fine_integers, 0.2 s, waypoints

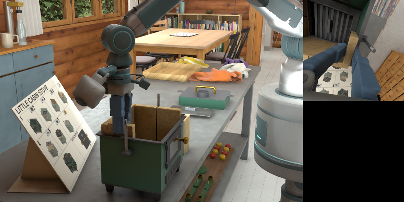R 624 305 210, 1 2 -100, 29 96 2, 19. Base. Camera 479 1291 590, 5 -96 -29, -100 -5 0
62426,30456,21025,4669,31006,375,1936,0,0,0

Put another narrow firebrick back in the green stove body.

62451,30467,20439,4679,31064,220,44,11,0,-1
